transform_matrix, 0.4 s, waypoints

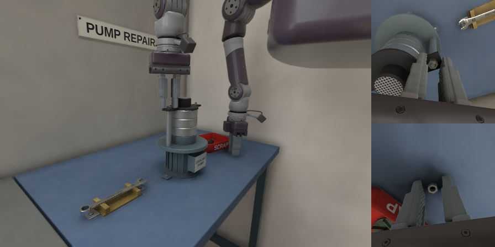R 311 -220 14, 0 0 -100, -67 74 0, 26. L 386 74 214, 0 0 -100, 55 84 0, 20. Base. Camera 56 447 276, 58 -79 -23, -80 -60 3
right matrix: -0.742 -0.670 0.002 0.311 -0.670 0.742 -0.002 -0.220 0.000 -0.003 -1.000 0.014; gripper: 0.026
left matrix: -0.835 0.550 -0.001 0.386 0.550 0.835 0.000 0.074 0.001 0.000 -1.000 0.214; gripper: 0.020
base: 0.000 0.000 0.000

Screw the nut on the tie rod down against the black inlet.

right matrix: -0.742 -0.670 0.002 0.311 -0.670 0.742 -0.002 -0.220 0.000 -0.002 -1.000 0.014
left matrix: -0.925 -0.380 -0.003 0.386 -0.380 0.925 0.001 0.073 0.002 0.002 -1.000 0.213
